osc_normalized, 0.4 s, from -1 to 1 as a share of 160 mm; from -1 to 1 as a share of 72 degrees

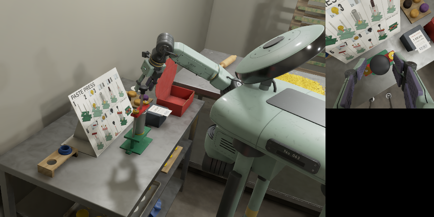R 709 -98 1091, 41 -7 -91, -18 -98 0, 56. Base. Camera -138 836 1654, 54 -70 -46, -74 -66 13

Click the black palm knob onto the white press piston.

[-0.136, 0.028, 0.323, 0.000, 0.000, 0.000, 0.06, 0.000, 0.000, 0.000]
